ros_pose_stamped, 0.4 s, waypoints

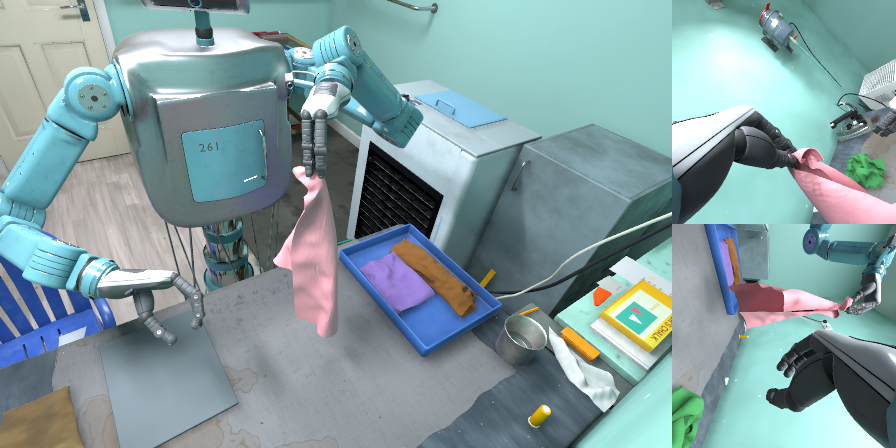R 527 -226 266, 81 20 -54, 3 92 39, 30, tips 15 24 124, 21 69 125, 4 69 125. L 506 17 498, 41 -24 -88, -67 58 -47, 0, tips 14 -40 126, 22 -51 126, 4 -49 126. Base. Camera 945 -253 814, -62 46 -64, 53 84 9
right_pose: {position: {x: 0.5266, y: -0.2260, z: 0.2656}, orientation: {x: 0.104, y: 0.873, z: 0.169, w: 0.446}}
right_gripper: {position: 0.0301}
right_thumb: {thumb_x: 0.0148, thumb_y: 0.0244, thumb_z: 0.1241}
right_index: {index_x: 0.0207, index_y: 0.0695, index_z: 0.1250}
right_middle: {middle_x: 0.0039, middle_y: 0.0695, middle_z: 0.1254}
left_pose: {position: {x: 0.5064, y: 0.0169, z: 0.4977}, orientation: {x: -0.413, y: 0.877, z: -0.202, w: 0.140}}
left_gripper: {position: 0.0000}
left_thumb: {thumb_x: 0.0144, thumb_y: -0.0396, thumb_z: 0.1261}
left_index: {index_x: 0.0222, index_y: -0.0509, index_z: 0.1259}
left_middle: {middle_x: 0.0039, middle_y: -0.0489, middle_z: 0.1258}
base: {forward: 0.0000, left: 0.0000, turn_left: 0.000}

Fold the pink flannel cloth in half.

right_pose: {position: {x: 0.5327, y: -0.2202, z: 0.2526}, orientation: {x: 0.245, y: 0.877, z: 0.246, w: 0.331}}
right_gripper: {position: 0.0304}
right_thumb: {thumb_x: 0.0149, thumb_y: 0.0241, thumb_z: 0.1242}
right_index: {index_x: 0.0207, index_y: 0.0696, index_z: 0.1250}
right_middle: {middle_x: 0.0039, middle_y: 0.0696, middle_z: 0.1254}
left_pose: {position: {x: 0.5055, y: 0.0192, z: 0.5106}, orientation: {x: -0.503, y: 0.829, z: -0.187, w: 0.160}}
left_thumb: {thumb_x: 0.0158, thumb_y: -0.0579, thumb_z: 0.1201}
left_index: {index_x: 0.0201, index_y: -0.0391, index_z: 0.1218}
left_middle: {middle_x: 0.0046, middle_y: -0.0431, middle_z: 0.1230}
